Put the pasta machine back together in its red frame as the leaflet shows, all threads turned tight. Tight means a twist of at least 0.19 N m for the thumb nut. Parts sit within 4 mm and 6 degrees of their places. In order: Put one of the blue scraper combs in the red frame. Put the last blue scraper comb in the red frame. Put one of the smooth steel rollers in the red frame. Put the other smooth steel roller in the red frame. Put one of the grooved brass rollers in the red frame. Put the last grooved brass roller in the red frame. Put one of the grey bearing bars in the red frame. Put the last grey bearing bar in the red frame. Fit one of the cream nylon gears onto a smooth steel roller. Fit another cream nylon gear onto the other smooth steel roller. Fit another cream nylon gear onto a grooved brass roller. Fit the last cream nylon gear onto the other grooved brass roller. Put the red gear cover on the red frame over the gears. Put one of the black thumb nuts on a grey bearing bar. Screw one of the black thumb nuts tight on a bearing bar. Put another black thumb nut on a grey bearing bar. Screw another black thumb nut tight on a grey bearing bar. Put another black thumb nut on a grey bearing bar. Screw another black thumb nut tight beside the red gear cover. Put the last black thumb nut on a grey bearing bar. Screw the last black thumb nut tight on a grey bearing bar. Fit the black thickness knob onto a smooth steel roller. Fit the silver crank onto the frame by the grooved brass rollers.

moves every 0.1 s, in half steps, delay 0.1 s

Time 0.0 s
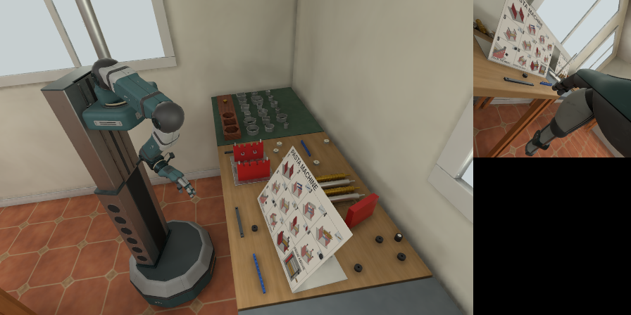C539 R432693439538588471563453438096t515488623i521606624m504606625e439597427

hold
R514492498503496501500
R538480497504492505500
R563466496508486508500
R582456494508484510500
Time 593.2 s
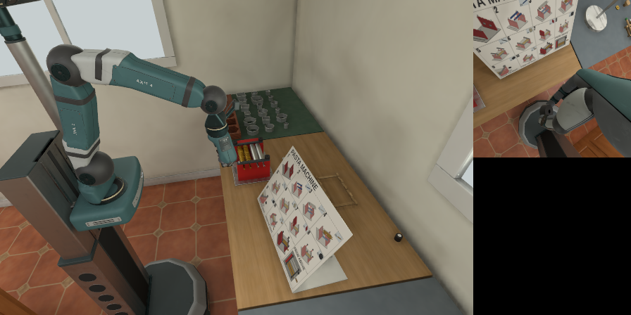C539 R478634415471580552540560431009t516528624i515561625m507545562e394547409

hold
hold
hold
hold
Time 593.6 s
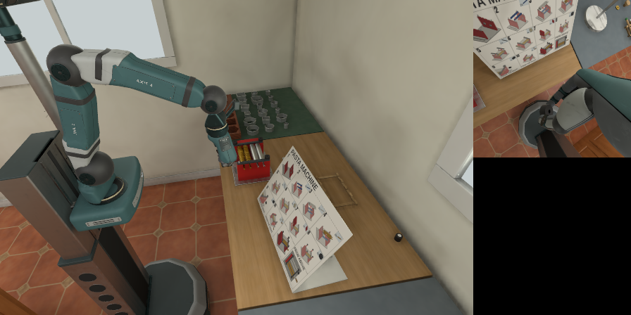C539 R478633415471580552540560431009t516528624i515561625m507545562e394547409

hold
R502504506499494498500
R505510515501486496500
R508516523499478492500
R512520528499472490500
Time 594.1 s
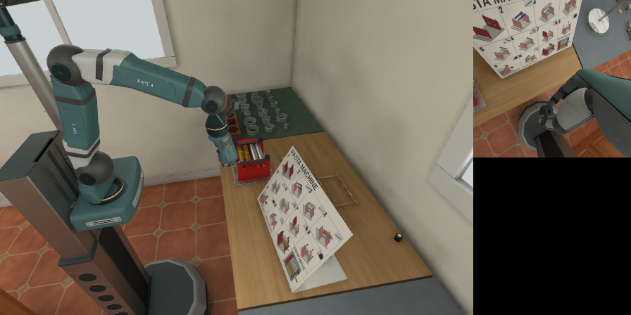C539 R478634417470581551544559433009t516528624i515561625m507545562e394547409

R513524531498466488500
R512526534498464488500
R513526536497466486500
R513524536497466486500
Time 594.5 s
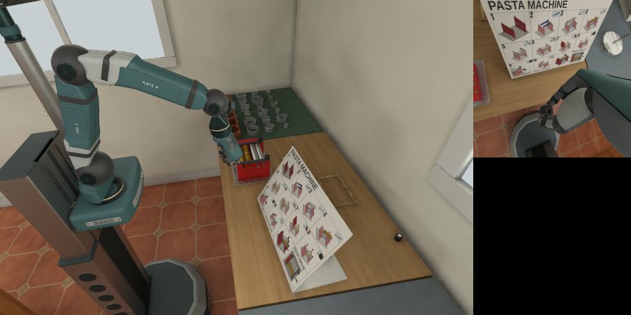C539 R481639423465584542563554445009t516529624i515561625m507545562e396547411

R511524537497464486500
R511526537497464486500
R511526538497466486500
R511526538495466487500
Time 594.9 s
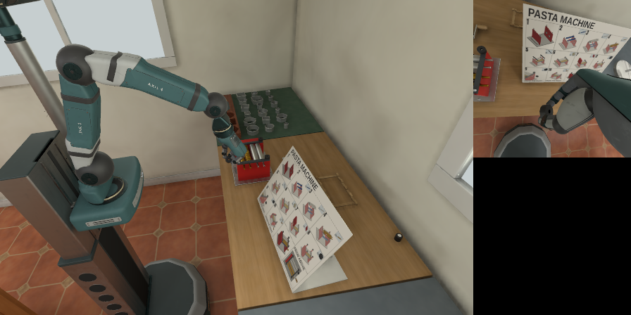C539 R483645430464588531580546463009t516529624i515561625m507545562e398548412

R511526538495464487500
R511526538495466485500
R511526538495466485500
R509526539495466485500
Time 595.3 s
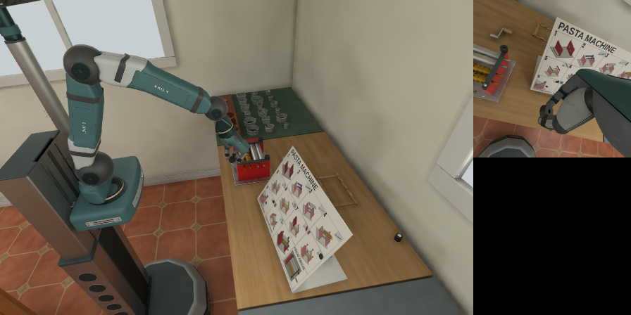C539 R486651437466592519591537484009t516529624i515561625m507545562e400549415

R507526538495466485500
R506526540495466485500
R504524541495466485500
R502526542495466485500
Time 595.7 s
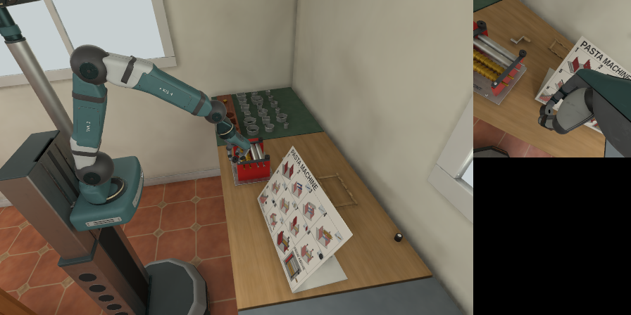C539 R488656444473596507596527506009t516529624i515561625m507545562e403550417

R500526542495466485500
R498526543492466484500
R498526543492466484500
R498528543492468484500
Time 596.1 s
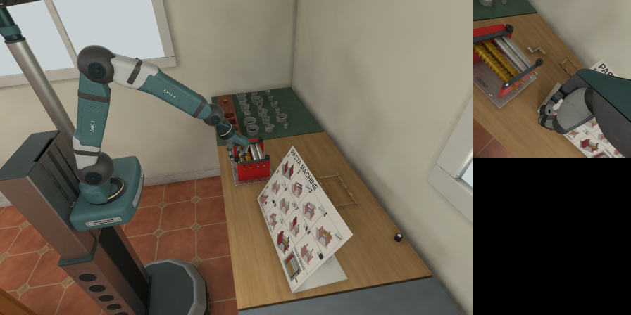C539 R489662452484599496594517529009t516529624i515561625m507545562e405551420

R498526543492468484500t501520494
R498526543492468482500
R498528543492468482500
R496528544492468482500
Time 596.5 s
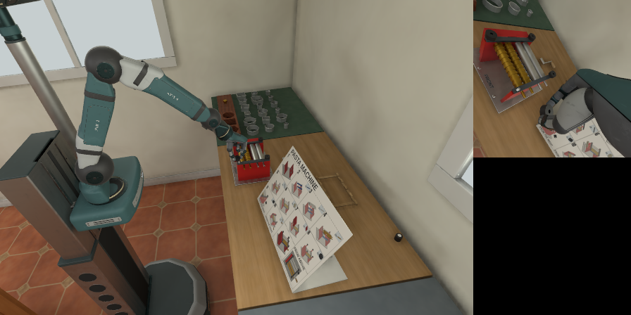C539 R489668461498599488586508551009t515529624i515561625m507545562e408553424

R496528544492468482500
R496528544492468482500
R497528541493470481500
R497526541493472481500
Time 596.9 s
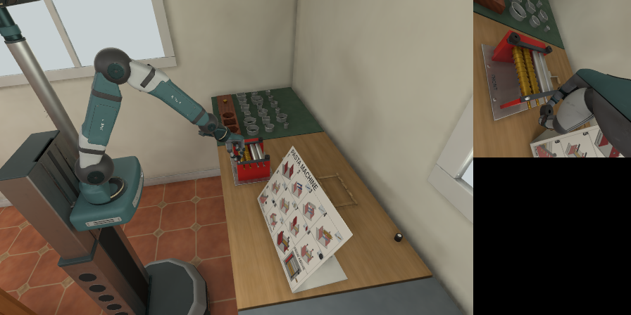C539 R489674469514597483572502569009t515529624i515561625m507545562e411556429

R497522535494476483500
R498516526495482487500
R498510513497490492500
hold
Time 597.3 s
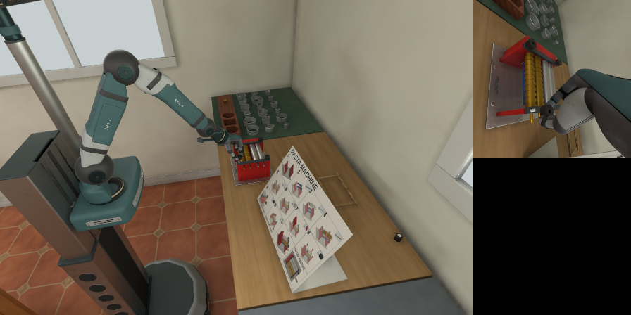C539 R490678476529594482559497581009t515529624i515561625m507545562e414559433

R499500503
hold
R500502500
R498510501503502501500
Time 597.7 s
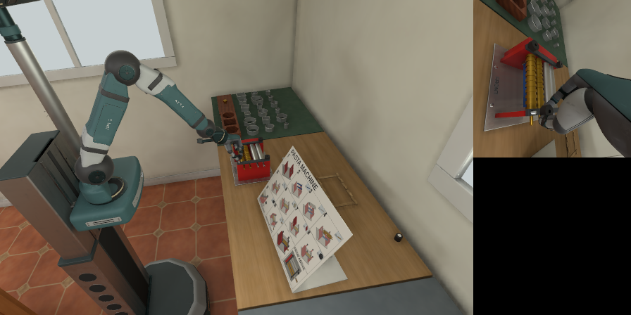C539 R490679477530594482558497582009t515529624i515561625m507545562e414559434

R496520499
R496522501
R500516500
R500508500
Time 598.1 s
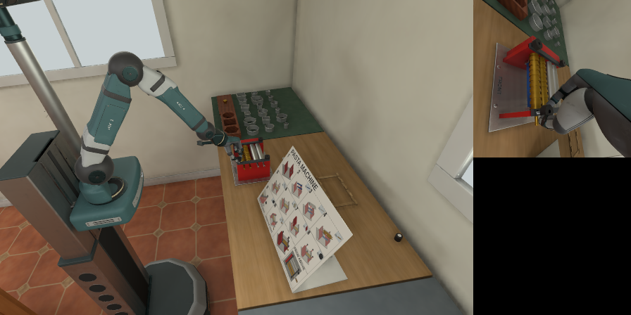C539 R489682477530594483559496581009t514528624i515561625m507545562e416561435

R500504500
hold
hold
R502504499503504501500
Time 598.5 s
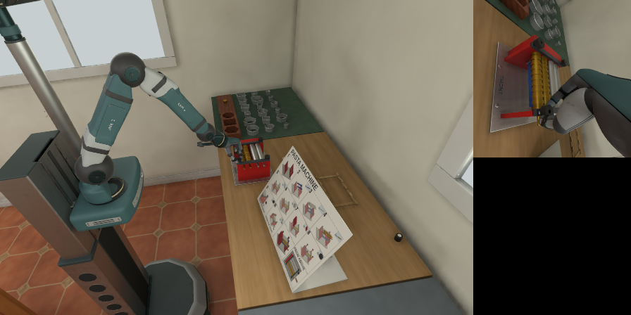C539 R489683477530594483559496581009t514528624i515561625m507545562e416561435

R502508499504506505500
R502506499506512511500
R502504499507518514500
R501502497510522518500t504520494
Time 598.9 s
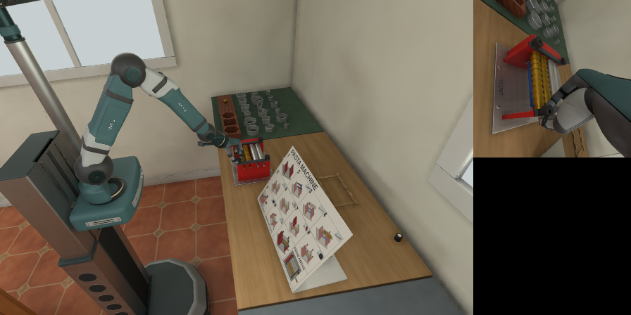C539 R489684477526595484562497578009t513529624i515561625m507545562e417561435

R503502497513526519500
R502504495515530518500
R501504496517530517500
R501504496516530516500t506520494i503481493
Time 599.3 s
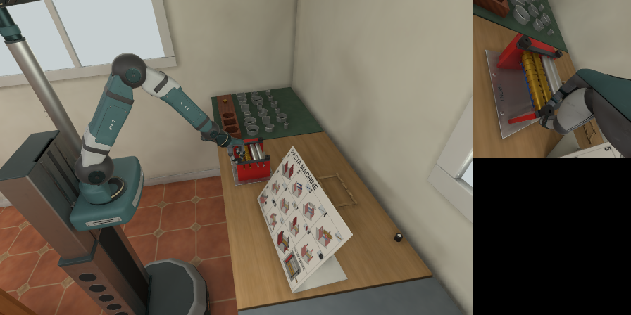C539 R489684477511599489576499565009t513529624i515561625m507545562e418561435

R500504494517530513500
R500504494519532512500
R498504494518532510500
R498504494520530510500
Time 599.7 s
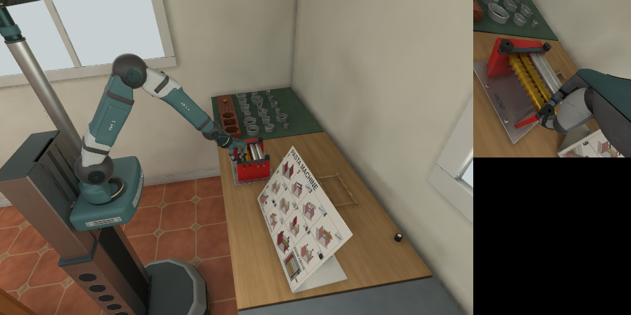C539 R489684476500600501588499547009t514529624i515561626m507545562e418561434

R498504494520530508500
R498504494522530507500
R496506495522530507500
R496506495524530507500
